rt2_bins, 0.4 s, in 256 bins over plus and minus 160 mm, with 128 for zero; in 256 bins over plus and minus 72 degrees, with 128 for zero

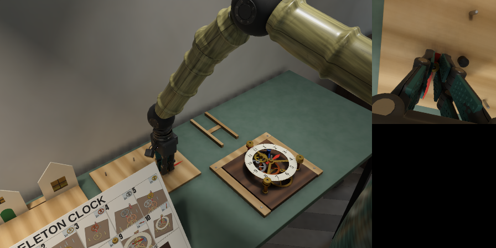R 816 1 34, 1 0 -100, 100 6 1, 11. Base. Camera 80 381 918, 65 -41 -64, -56 -83 -3

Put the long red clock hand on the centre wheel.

0 124 122 166 128 128 144 237 128 128 128
